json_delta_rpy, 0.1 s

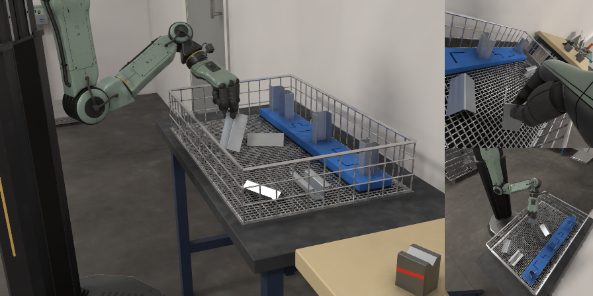R 438 192 136, 15 -1 -99, 82 -56 13, 0, tips 19 46 149, 22 64 150, 8 53 83, -13 49 74. Base. Camera 709 -1371 644, -17 92 -36, 98 17 -4

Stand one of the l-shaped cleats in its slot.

{"arm": {"position": {"x": 0.0, "y": -0.2, "z": 0.6}}}
